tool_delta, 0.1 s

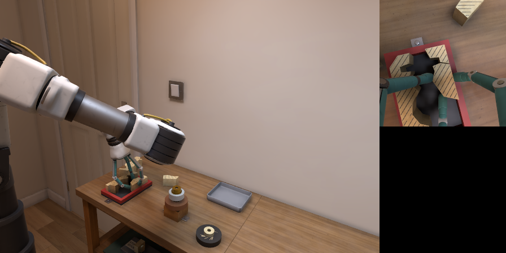R -213 554 891, 27 95 13, 23 6 -97, 34, tips 0 -23 199, 21 12 199, -19 11 199. Base. Camera 1394, 1 31 95, 100 -4 0

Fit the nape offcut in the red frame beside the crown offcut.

R499500503500500500485t500506499i491494497m508496497 B500500500
